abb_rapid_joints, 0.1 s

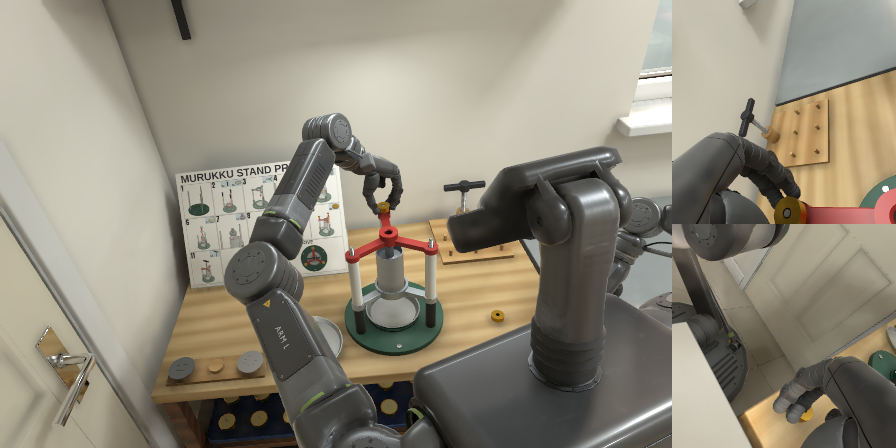R joints 68 100 -71 125 126 -71 -85, 262 -338 57, 0 0 -100, -18 98 1, 44, tips 15 17 124, 23 76 125, 6 76 125, -10 40 66, -21 39 59. L joints 103 8 -66 56 99 -81 -30, 584 -48 249, 0 0 -100, -17 98 0, 21, tips 16 -29 124, 25 -64 126, 7 -65 125, -10 -41 57, -22 -41 51. Torso joints 199. Base. Camera -173 287 794, 78 -23 -58, -36 -93 -11
T_ROB_R: MoveAbsJ [67.7,100.0,-71.2,125.0,125.8,-71.0,-84.7], vmax, fine, tool0;
T_ROB_R: g_MoveTo 44.0;
T_ROB_R: Set_thumb [15.0,17.1,124.0];
T_ROB_R: Set_index [23.5,76.3,125.3];
T_ROB_R: Set_middle [6.4,75.8,125.4];
T_ROB_R: Set_ring [-9.6,40.3,66.0];
T_ROB_R: Set_little [-21.2,39.2,59.4];
T_ROB_L: MoveAbsJ [103.2,8.0,-66.3,56.3,99.4,-81.3,-30.1], vmax, fine, tool0;
T_ROB_L: g_MoveTo 20.8;
T_ROB_L: Set_thumb [16.4,-28.6,124.0];
T_ROB_L: Set_index [24.5,-64.3,125.6];
T_ROB_L: Set_middle [6.6,-64.6,125.2];
T_ROB_L: Set_ring [-10.0,-41.0,56.7];
T_ROB_L: Set_little [-21.6,-41.0,51.5];
Set_torso [198.9];
Set_base [0.0,0.0,0.0];

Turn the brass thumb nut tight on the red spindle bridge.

T_ROB_R: MoveAbsJ [67.7,100.1,-71.2,125.0,125.8,-70.9,-84.7], vmax, fine, tool0;
T_ROB_R: g_MoveTo 44.1;
T_ROB_R: Set_thumb [15.0,16.7,124.2];
T_ROB_R: Set_index [23.5,75.8,125.3];
T_ROB_R: Set_middle [6.3,75.8,125.3];
T_ROB_R: Set_ring [-10.1,40.2,66.0];
T_ROB_R: Set_little [-21.1,38.9,59.1];
T_ROB_L: MoveAbsJ [103.8,2.6,-63.5,43.8,103.7,-89.3,-49.2], vmax, fine, tool0;
T_ROB_L: g_MoveTo 22.5;
T_ROB_L: Set_thumb [16.2,-28.1,123.8];
T_ROB_L: Set_index [24.5,-65.3,125.6];
T_ROB_L: Set_middle [6.6,-66.1,125.2];
T_ROB_L: Set_ring [-10.0,-39.8,57.5];
T_ROB_L: Set_little [-20.9,-40.5,51.6];
Set_base [0.0,-0.1,0.0];
